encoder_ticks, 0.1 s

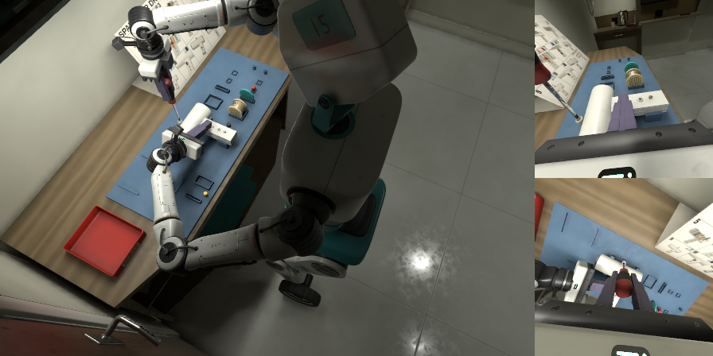R joints 111 1 -111 43 -61 92 24, 589 -58 223, 1 0 -100, 25 -97 0, 29. L joints 64 30 -79 83 -54 45 -70, 484 -74 84, -6 -89 -44, -100 7 0, 0. Torso joints 328. Base. Camera 21 482 1091, 17 -40 -90, -92 -39 0
3312,2063,788,2534,1350,3099,2316,29,2778,2390,1145,2993,1432,2563,1253,0,328,0,0,2048

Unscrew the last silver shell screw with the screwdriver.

3298,2067,819,2537,1318,3108,1989,0,2779,2390,1142,2991,1430,2564,1255,0,328,0,0,2048
